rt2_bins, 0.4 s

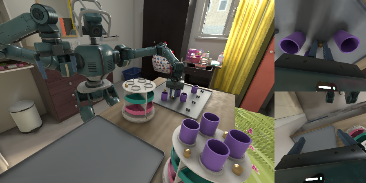R 370 -261 1068, 0 0 -100, -26 96 0, 110. L 505 350 820, 0 -1 -100, -81 -59 1, 20. Base. Camera 970 -287 1240, -72 52 -46, 57 82 2

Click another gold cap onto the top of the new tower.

0 128 128 128 128 128 128 1 128 128 131 128 128 128 255 128 128 128
